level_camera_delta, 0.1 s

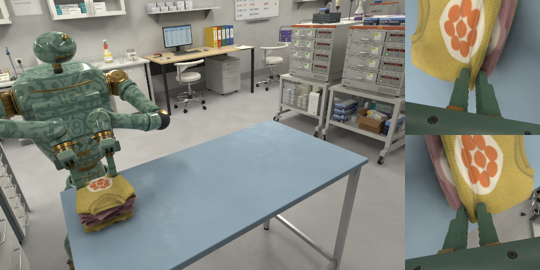R -462 522 755, 38 81 -44, 37 -57 -73, 14. L -363 520 814, 23 82 -52, -42 57 71, 11. Base. Camera 606, -3 43 90, 100 7 0

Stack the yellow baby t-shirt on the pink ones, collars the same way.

R499497502499500501509 L498498503500500500512 B500500500
